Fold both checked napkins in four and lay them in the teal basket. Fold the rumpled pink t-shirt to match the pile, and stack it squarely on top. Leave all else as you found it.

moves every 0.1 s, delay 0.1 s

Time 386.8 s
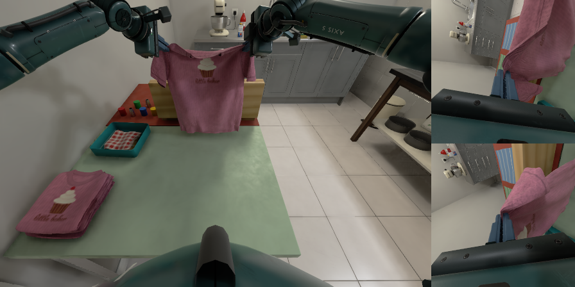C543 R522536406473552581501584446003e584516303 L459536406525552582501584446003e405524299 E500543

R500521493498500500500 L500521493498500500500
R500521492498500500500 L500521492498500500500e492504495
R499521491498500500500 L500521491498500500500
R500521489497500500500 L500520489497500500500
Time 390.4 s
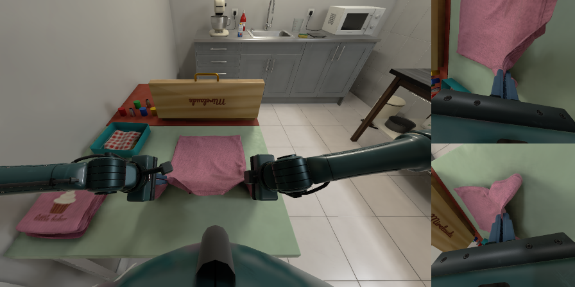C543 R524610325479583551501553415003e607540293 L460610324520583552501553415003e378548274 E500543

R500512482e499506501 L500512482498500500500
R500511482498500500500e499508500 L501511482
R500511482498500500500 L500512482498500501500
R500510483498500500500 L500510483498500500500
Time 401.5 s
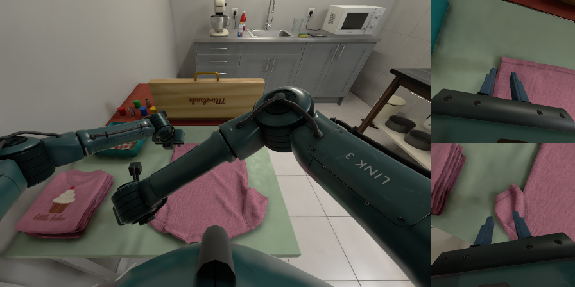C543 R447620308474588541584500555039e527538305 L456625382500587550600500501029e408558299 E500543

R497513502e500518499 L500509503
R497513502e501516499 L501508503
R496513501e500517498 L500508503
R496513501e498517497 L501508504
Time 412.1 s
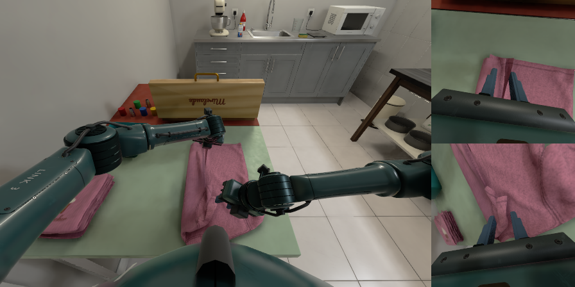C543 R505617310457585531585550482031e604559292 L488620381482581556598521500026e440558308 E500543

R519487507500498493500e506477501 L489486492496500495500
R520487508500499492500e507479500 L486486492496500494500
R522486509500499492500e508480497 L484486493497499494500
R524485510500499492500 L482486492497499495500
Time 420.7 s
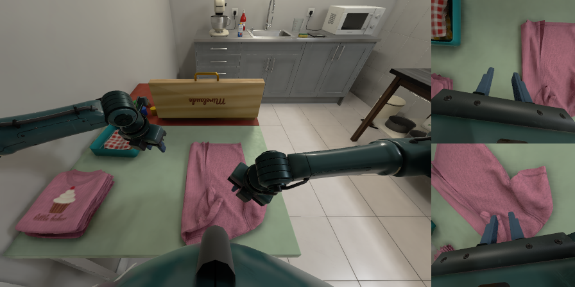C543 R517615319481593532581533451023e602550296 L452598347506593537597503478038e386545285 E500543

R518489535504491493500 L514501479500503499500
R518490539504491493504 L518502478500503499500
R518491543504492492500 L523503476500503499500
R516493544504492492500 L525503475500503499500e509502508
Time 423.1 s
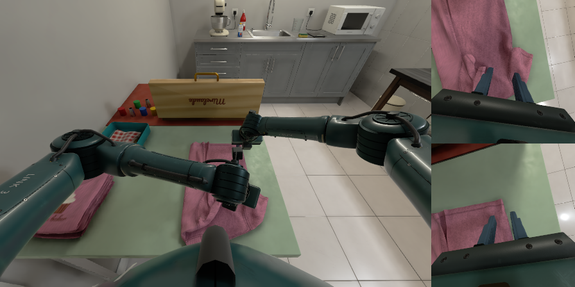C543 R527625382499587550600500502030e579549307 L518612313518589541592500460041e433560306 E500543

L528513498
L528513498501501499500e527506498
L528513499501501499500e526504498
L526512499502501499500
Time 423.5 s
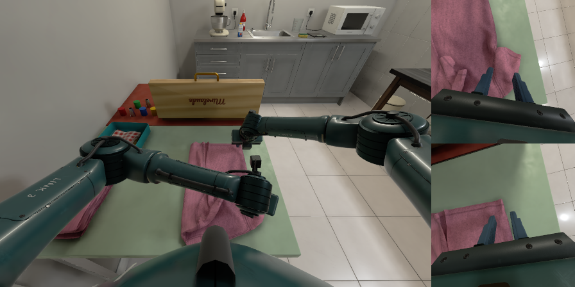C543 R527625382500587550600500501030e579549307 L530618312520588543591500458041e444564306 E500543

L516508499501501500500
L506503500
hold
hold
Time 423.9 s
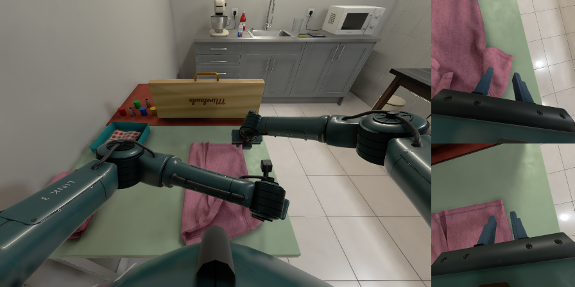C543 R527625382500587550600500501030e579549307 L536620312520588544590500457041e451565305 E500543

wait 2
R499503501 L501505501500500500497
R499507503 L503510502
R499509503 L504513503
R499508503 L504512504
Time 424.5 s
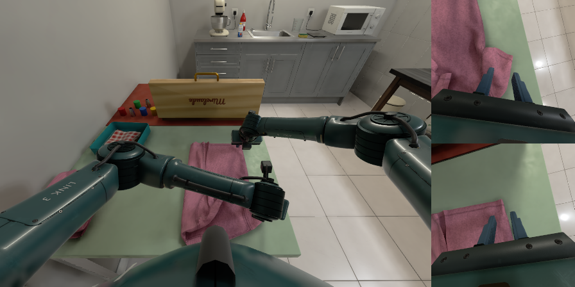C543 R527626383500587550600500501030e579550307 L536622313520588544590500457038e452566305 E500543

R499508503 L504512503
R499508503 L504512503
R500508504 L504513503500500500497
R499508504 L503513503
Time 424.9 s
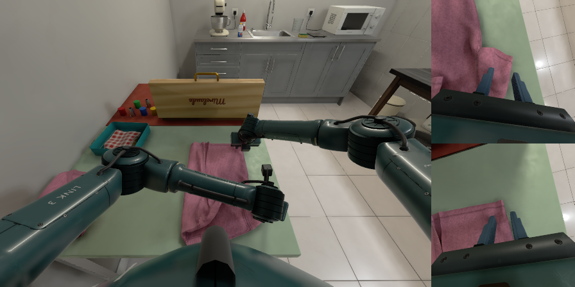C543 R527630384500587550600500501030e576552307 L538628314520588544590500457038e453569303 E500543

R499508503 L503512503
R500507503 L504511503
R500504502 L502507502
hold
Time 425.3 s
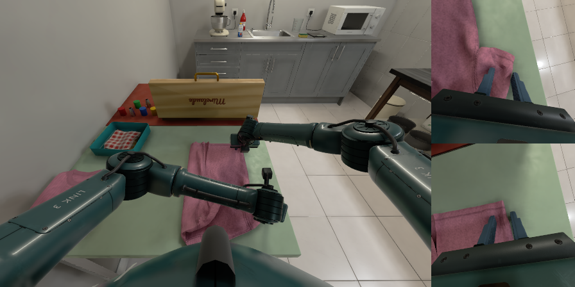C543 R526633386499586550600500502030e574555308 L540633316520588544590500457035e455571302 E500543

hold
hold
R499502500500500500495 L500501501500500500495
L499501501
R498502500 L499501501500500500495
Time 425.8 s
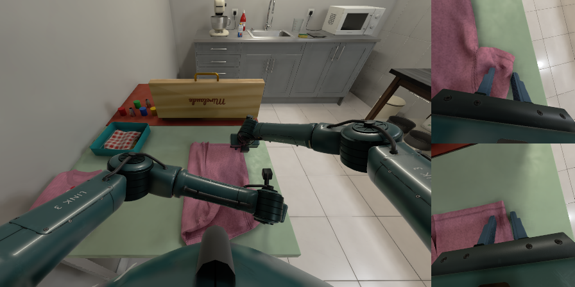C543 R526633386499586550600500501029e574555308 L540633316520587544590500457031e455572302 E500543

R498502500499501500495 L498501501
L498501501499500499495
R499502500500500500495
R498501500 L498501501500500500495
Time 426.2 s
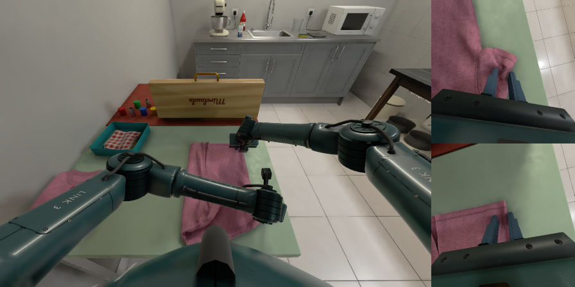C543 R525633386499587550600500501020e573555308 L539633316521587544590500457021e454572302 E500543

R499501500500500499495
R498500500 L498501501500500500495
R499500500500500500497
R499500500 L498500501500500500497
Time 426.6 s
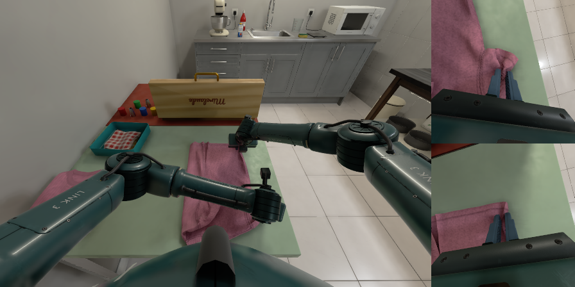C543 R525633386500586550600500501010e572555308 L539633316521587544590500457011e453572302 E500543

R499499500500500500497
L498500501500500500497
hold
hold
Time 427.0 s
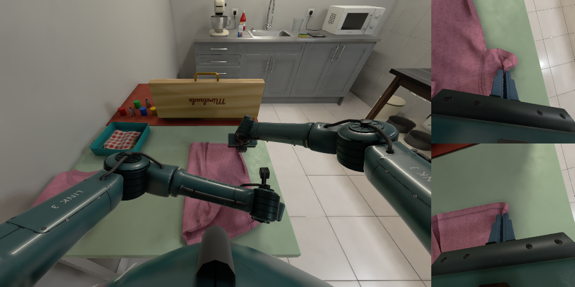C543 R524633386500586550600500501002e572555308 L538633317521587544590500457003e453571302 E500543

L500500500
R500500500500500500505
L500500500500500500505
hold
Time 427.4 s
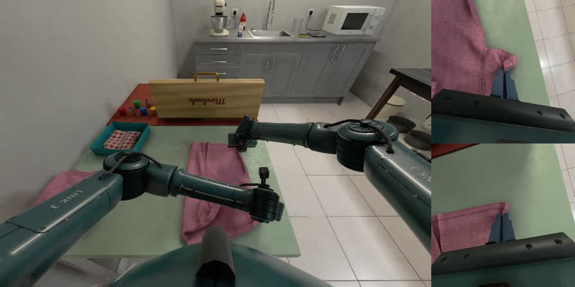C543 R524632386500586550600500501002e572555308 L538633317521587544590500457003e453571302 E500543

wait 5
R499498500500500499500 L498496500499499499500e497496502
R499496500500500498500 L496491500498497497500e493495503
R497494500500500497500 L494488501497496496500
R496494500500500497500 L493487500497495495500
R495493500501500497500 L491486500497495495500
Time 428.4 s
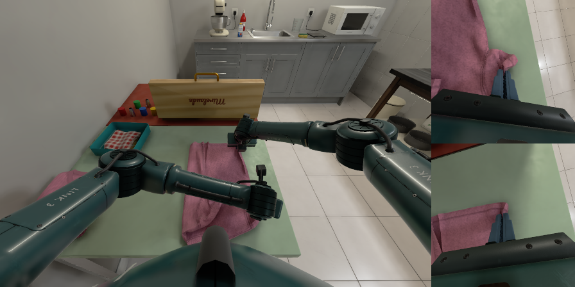C543 R524631386502586550600497501002e571554308 L536630317522588543592496460003e450570303 E500543

R495493500501500497500 L489485500496494494500
R494493500501499497500 L487485500496494494500
R493493500501500496500 L484485500496493493500
R491493500501500496500 L482486500496493493500
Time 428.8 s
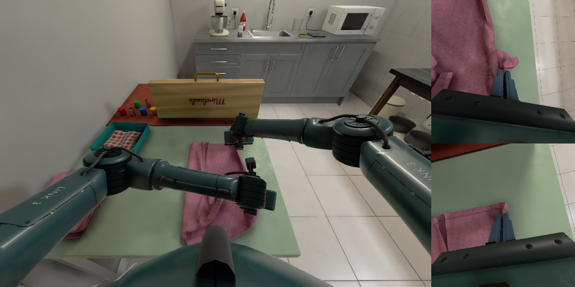C543 R522628386505586552600493501002e569552309 L532624317526588540594486469003e442570304 E500543

R490493500500500495500 L479486500496493493500e472497499
R490495500500500495500 L478488500496493493500e471497498
R489496499501500495500 L476490500495493493500
R488497500501500496500 L475493499495493493500
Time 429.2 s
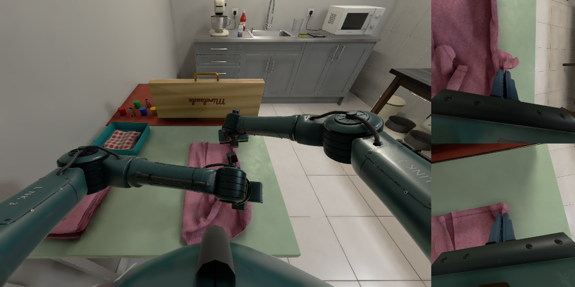C543 R518625386511585552599486501002e564551310 L523618316532587538595475479003e431569303 E500543

R488498500501499496500 L475496499495492493500
R489501500501499495500 L475499499495492492500
R489502499501500495500 L476502499496493492500
R489503500501500496500 L477504500496493493500
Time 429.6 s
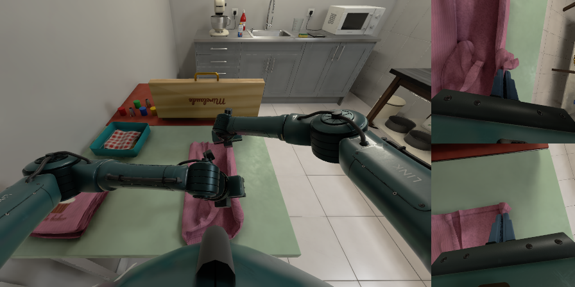C543 R513624386516583554598480502002e557551310 L513616316537586535593463492003e417570298 E500543

R490504500501500496500 L478506500496493493500e472501484
R492506500500500496500 L481508499495493493500
R492506499500500496500 L483510500496494494500
R493506499501500496500 L486511499496494494500
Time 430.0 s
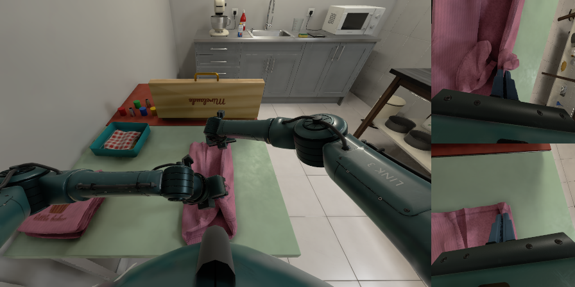C543 R508626386521581555597474501002e549553309 L504618316543584534588453504003e405572291 E500543

R495506500501500496500 L488512500496494494500
R496506500501500496500 L490512500497494495500
R496506500501500497500 L492511500497495495500
R497506500501500497500 L494510499497496495500
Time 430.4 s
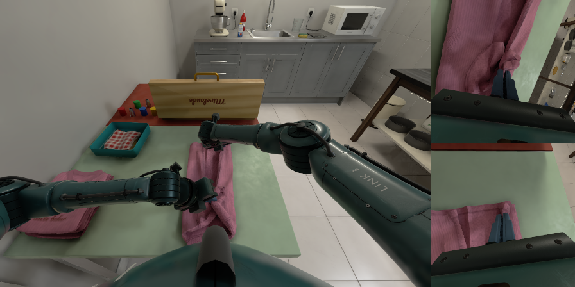C543 R506628386526579556595469501002e543556308 L498623316547582533583447514003e398574285 E500543

R498505500 L495509500498497496500
R499503500500499499500 L497505500499498498500
L499502500
hold
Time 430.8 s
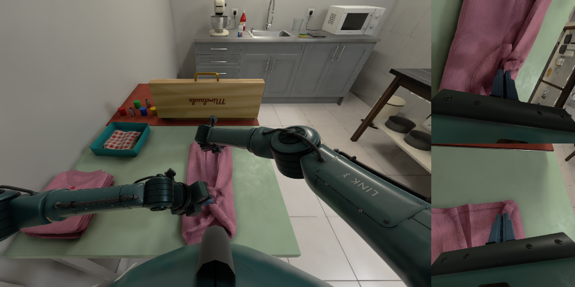C543 R505630386528578557594466501002e540558306 L496626316550580533579443520003e395576281 E500543

hold
hold
R498500500500500501500 L498501498
R495501500501500502500 L496502497
R494501500502500503500 L495503496
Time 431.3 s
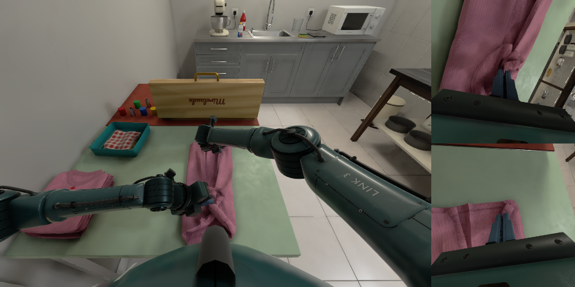C543 R505630386527578557594466501002e540558306 L496627315550580533580443520003e395576281 E500543

R493501500502500503500 L496503496
R495501500502499503500 L496503496
R495501500502499503500 L496502497
R496501500502499503500 L496501498
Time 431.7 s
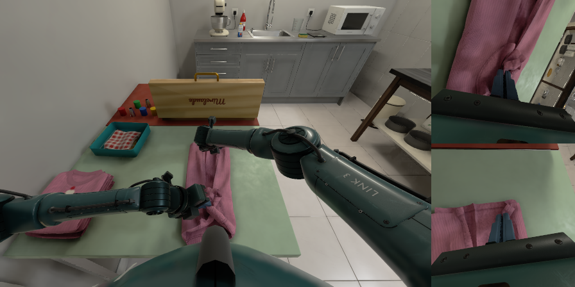C543 R502631386523578559596470501002e540558306 L494628314550580533579443520003e393576279 E500543

R495500500501500503510 L497501499500500500510
R497500500501500502506 L498500499500500500506
R497500500500500501508 L498500500500500500506
R498500500 L498499500
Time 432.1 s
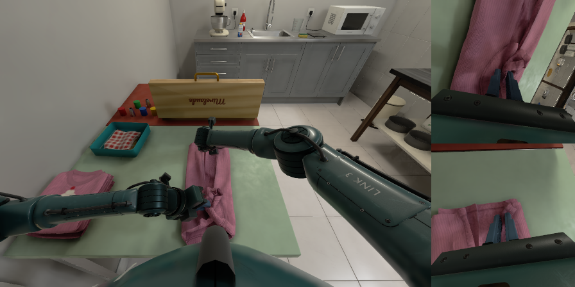C543 R500631385520577560597474501009e541558307 L493628313550580533579443520012e392576278 E500543

R498500500500500500512 L498499500500500500516
R498500500 L498499500
R497500500 L497499500
R495500500500500501500 L496499500
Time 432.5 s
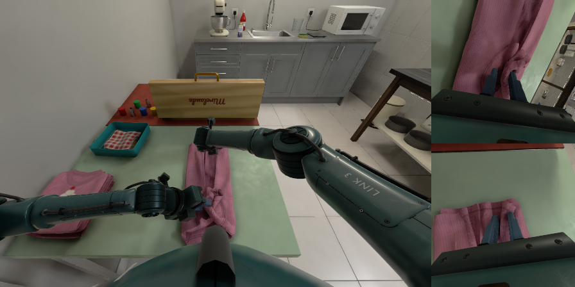C543 R500631386520577560597474501020e540558307 L492628313550580533579443520024e392575277 E500543

R494499500501500502500 L495499500500500500504
R494499500501500503500 L493499499
R494499500501500503504 L491499498
R494499501501500503500 L491499498
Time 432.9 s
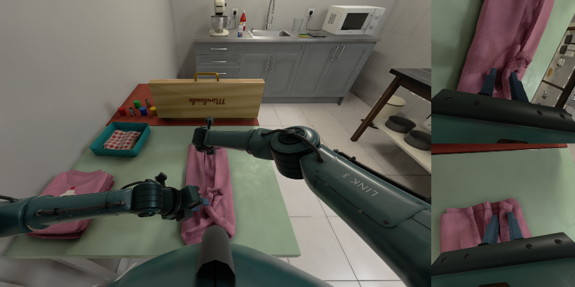C543 R497631385518577561597477501020e540558306 L490627313550580533579443520028e390574276 E500543

R494499500501499504500 L491498498
R495497499500500506500 L492496498
R496493498499500508500 L493493498500500500503e493491498
R496489497498500509500 L493490498
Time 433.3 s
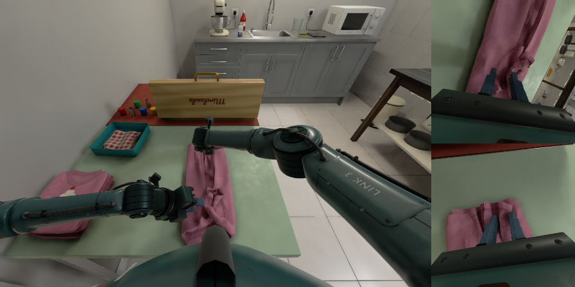C543 R495630385513578562598483501024e541557307 L486626312550580533579443520028e387572274 E500543

R498486495498500509503 L493487498
R498484493499500509503 L493486498
R499484493499501508500 L493485499500500501500
R500486492497502506500 L491486500500502504500
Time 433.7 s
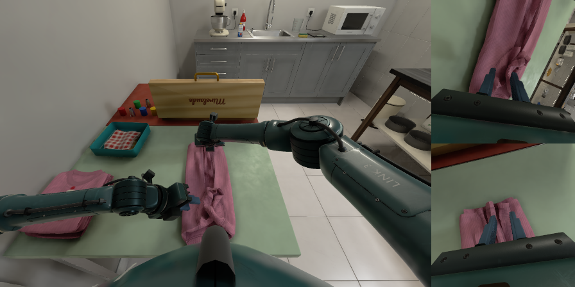C543 R494625383503580560600496501027e550553309 L483621311550580533579443520031e383568273 E500543

R502487491496504505500 L490487502501504507500
R506488490495505504500 L488488503502505509500
R509487489496505504500 L487488504502505509500
R512487487496504504500 L486488506501504509500
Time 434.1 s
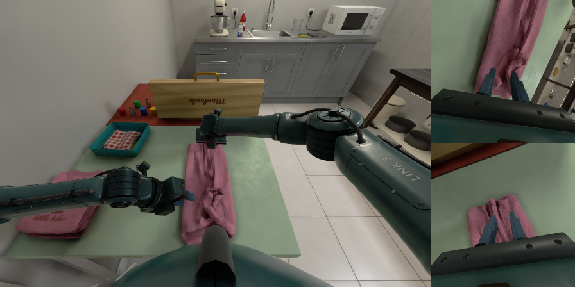C543 R495619379499583556600504496027e556549310 L479616312544584532585449515031e382563274 E500543

R514486486496504504500 L485488507501504509500
R517486485495505504500 L483488509501505509500
R519487483495505504500 L482488510502505509500
R522487482495505504500 L481487512502505509500
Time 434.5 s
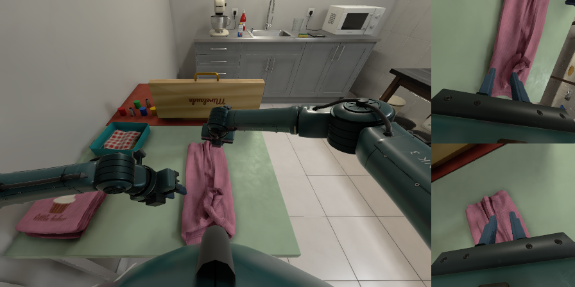C543 R501614373498586550599509489027e566544310 L472610314535588531592461508031e381558275 E500543

R525487481496505504503 L480487513501504509500e497484502
R528486479496505503500 L478487514501504509500
R529487478495505503500 L478488515501505509500
R531486477495505504500 L476488516502505509500
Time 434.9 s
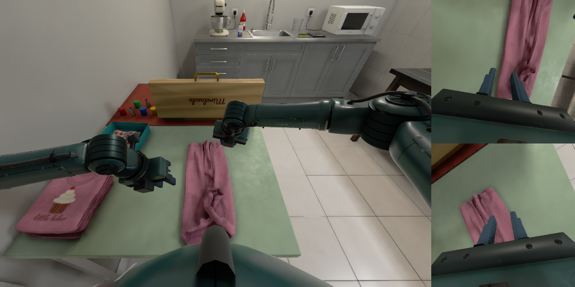C543 R511608365496589545597514481030e580540308 L464605320525592531596473501031e379551275 E500543

R533486477495505504500 L475488517502505509500
R536487475496505504500 L475488518502505510500
R535487476496504503500 L476488519501504509500
R522492485497502502500 L484492512501502505500
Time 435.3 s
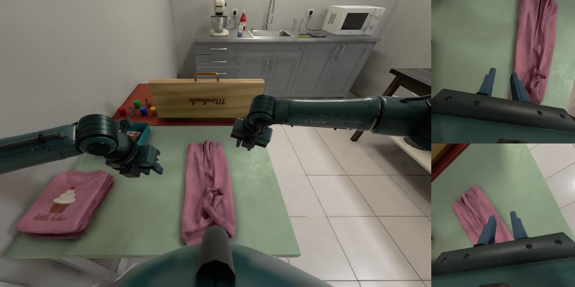C543 R526602355494592539595518473030e596537301 L453600327515594532599486493031e378547274 E500543

R508497494
hold
hold
hold
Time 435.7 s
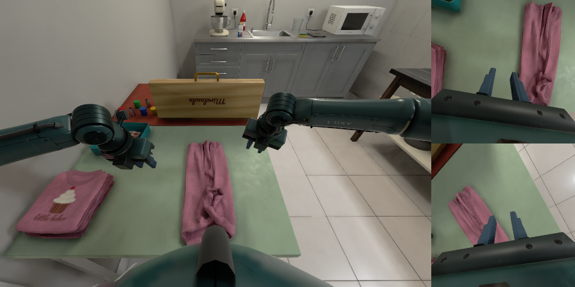C543 R531600351493593537594519471030e603536297 L449598330512594533599491491031e378546274 E500543

hold
R488508513501498498496 L505503499499499499500
R477515526503496496500 L510505497498498497500
R471519531504494496495 L511506497498498496500
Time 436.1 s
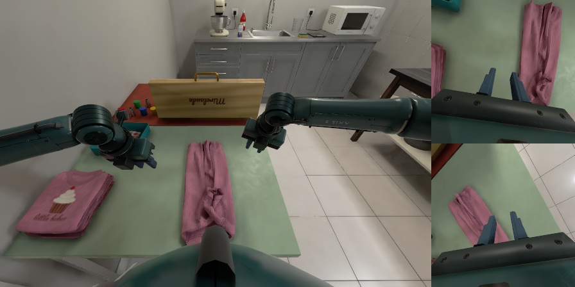C543 R530601353493592537594518472028e600536299 L450598330512594532599490492031e378546275 E500543

R473517529504494496500 L511505497498498496500
R475517527504494496497 L512505496498498497500
R476517526504494496495 L511506497498498497503
R477516524504494496497 L511506497498498496500
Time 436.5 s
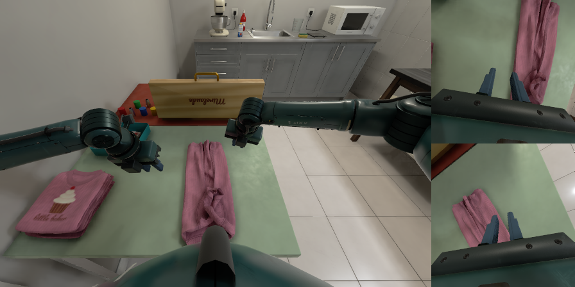C543 R518608365496591542597513481020e585541306 L455600328516594530599485495031e379548276 E500543

R479515522504495496495 L511505497498498496500
R482515520504495496500 L512505497498498496500
R484516519504494496497 L512505497498498496500e503501504
R486515517504494495500 L511506496498498496500
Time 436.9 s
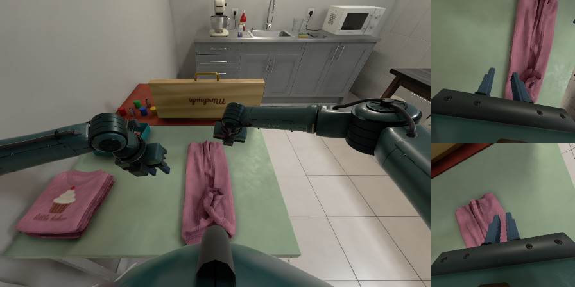C543 R509615375498589546599508489013e572545309 L460603327520594528598480499034e381550278 E500543

R488514514504494496500 L511505496499498496500
R491513511504494496500 L511506496498497496500
R494513509504495496500 L511505497498497497503
R496513507 L511505498498498497500
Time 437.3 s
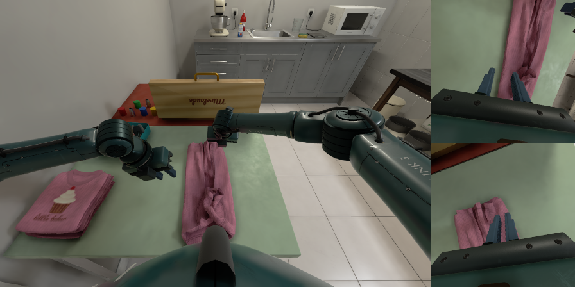C543 R504621381499586551600502498009e563549310 L464605325525593526597474503034e382552279 E500543

R496513506501499499503 L512505497499498496500
R498514505500500500503 L511505497498498496500
R498514505500500500497 L511505496498498496500
R499513505 L512505497498498496500
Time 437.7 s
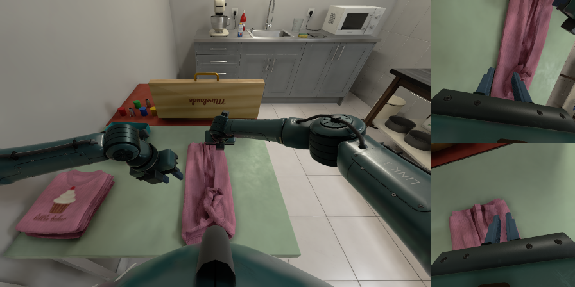C543 R502627384499585553600500501012e558553310 L469607324528593524595469507037e384554281 E500543

R498512503 L512506496498498496500
R499508502 L511506497498498496503
R500505501500500500497 L511505497499498496500
R500503501 L511505497499498497500
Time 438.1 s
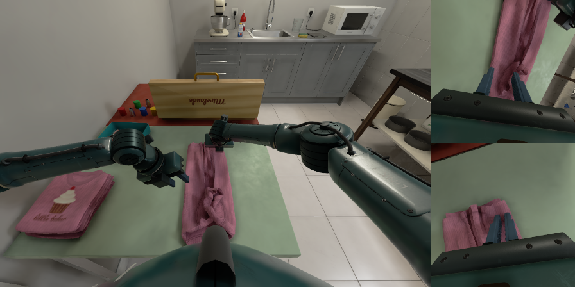C543 R502631385500585553600500501009e554557309 L474610323533592522593464511040e386557282 E500543

R502501501500500500506 L510505496498498497500
R504500500 L507503498
R506500500
R506500500 L500500500
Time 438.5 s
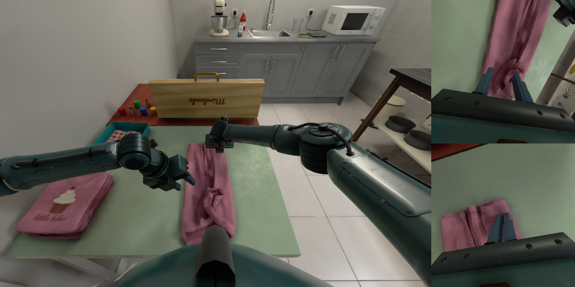C543 R502632385500585553600500501005e554557309 L478612322536591521591461514040e388559283 E500543

R507500500
R508500500
R509500500
R508500500
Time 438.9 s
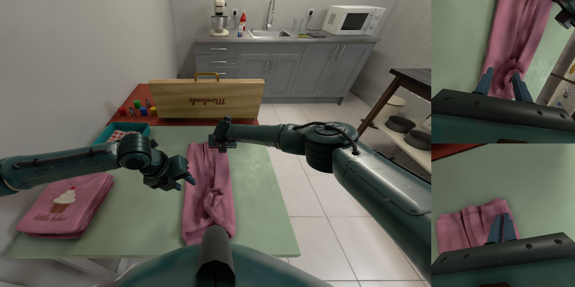C543 R505632385500585553600500501005e557557309 L478612322536591521591460514040e388559283 E500543

R508500500
R507500500
R506500500
R504501500
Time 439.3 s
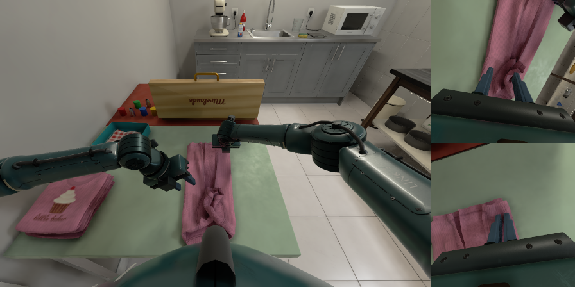C543 R509632385500585553600500501005e560556309 L478612322536591521591460514040e387559283 E500543

R503500500
R502497499
R501493499
R500488498
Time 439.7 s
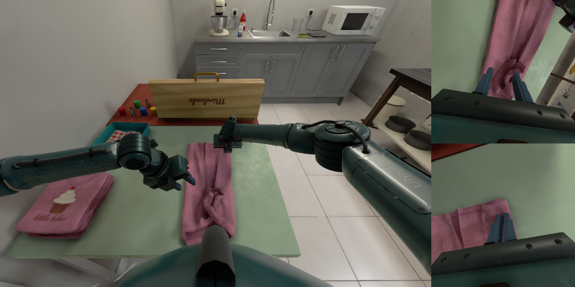C543 R510632385500585553600500501005e562556309 L478612322536591521591460514040e387559283 E500543

R500484496
R500481495
R501482494500500500504
R502483494499502502500
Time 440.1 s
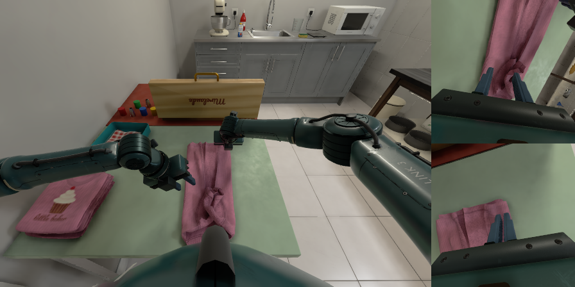C543 R510626384500585553600500501005e565552310 L478612322536591521591460514040e387559283 E500543

R505484492498505504503
R507483490497506505500
R511483488497506504503
R515483487497505504500
